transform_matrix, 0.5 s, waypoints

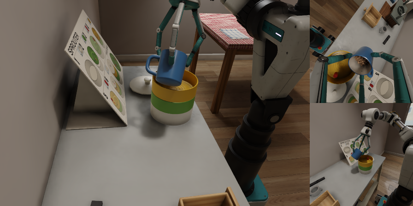R 397 82 1082, 14 40 -91, 97 13 21, 70, tips 0 -40 199, 36 20 200, -37 24 199. Camera 504 636 1336, -9 -81 -58, -100 7 6
matrix: -0.196 0.970 0.142 0.397 0.908 0.125 0.400 0.082 0.370 0.207 -0.905 1.082; gripper: 0.070; thumb: 0.000 -0.040 0.199; index: 0.036 0.020 0.200; middle: -0.037 0.024 0.199

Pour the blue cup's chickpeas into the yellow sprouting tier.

matrix: -0.201 0.968 0.147 0.397 0.905 0.126 0.406 0.082 0.375 0.215 -0.902 1.068; gripper: 0.056; thumb: 0.000 -0.016 0.194; index: 0.006 0.003 0.192; middle: -0.006 0.004 0.192
